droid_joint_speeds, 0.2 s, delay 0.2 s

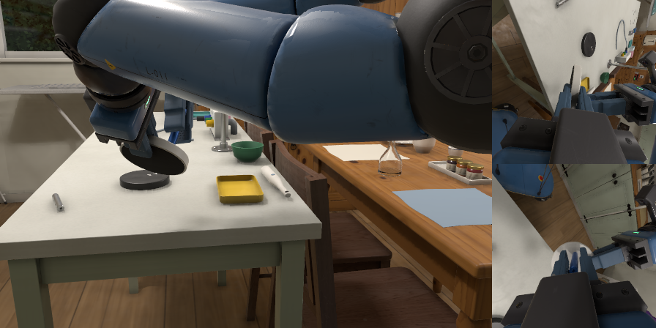R joints 3 51 35 39 -106 166, 629 -106 153, -31 62 -72, -14 72 68, 23. L joints -13 25 76 39 -69 21, 650 -51 143, 34 -68 -65, 6 -67 74, 15. Torso joints 765. Camera 287 417 266, 39 -88 -26, -91 -41 0

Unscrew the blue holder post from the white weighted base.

[-0.08, -0.19, 0.50, -0.21, -0.09, -0.88, 1.00, 0.00, -0.01, 0.01, 0.00, 0.00, 0.00, 1.00, 0.000]
